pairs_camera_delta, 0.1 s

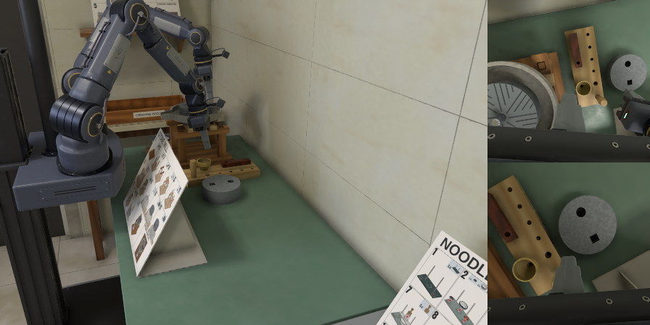R -132 -62 1493, 20 92 33, -7 35 -93, 0. L -129 -259 1594, 16 91 38, 7 37 -92, 0. Base. Camera 726, 1 -91 -41

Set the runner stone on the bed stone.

R: position x=+7 y=+38 z=-34 rotation rx=+0.2 ry=+6.5 rz=+0.2 | L: position x=+26 y=+24 z=-39 rotation rx=-0.1 ry=+5.3 rz=+0.1 grip=+1 | base forward=+0 left=+0 turn_left=+0.0
